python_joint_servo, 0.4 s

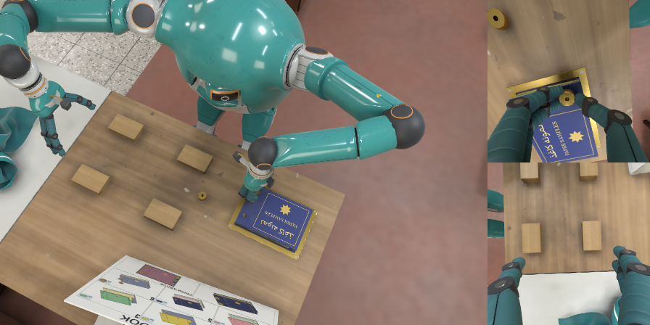R joints 83 87 -23 111 -65 100 -126, 446 -260 154, 2 33 -94, 100 -2 1, 126, tips 0 -75 145, 12 74 147, -12 74 147. L joints -28 131 64 129 -69 73 -134, 368 227 46, 0 0 -100, -94 33 1, 16, tips 0 17 145, 12 -16 146, -12 -16 147. Torso joints 365. Base. Camera 778 312 1127, -40 -13 -91, -40 91 5
right.servo_j([1.442, 1.512, -0.393, 1.935, -1.135, 1.742, -2.203])
right.gripper.move(0.126)
right.move_thumb(0.000, -0.075, 0.145)
right.move_index(0.012, 0.074, 0.147)
right.move_middle(-0.012, 0.074, 0.147)
left.servo_j([-0.486, 2.278, 1.112, 2.252, -1.211, 1.273, -2.335])
left.gripper.move(0.016)
left.move_thumb(0.000, 0.017, 0.145)
left.move_index(0.012, -0.016, 0.146)
left.move_middle(-0.012, -0.016, 0.147)
torso.move(0.365)
base.move(0.000, 0.000, 0.000)

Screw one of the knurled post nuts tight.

right.move_index(0.012, 0.073, 0.147)
left.servo_j([-0.493, 2.274, 1.120, 2.252, -1.214, 1.276, -2.811])
left.gripper.move(0.022)
left.move_thumb(0.000, 0.021, 0.146)
left.move_index(0.012, -0.020, 0.146)
left.move_middle(-0.012, -0.020, 0.147)
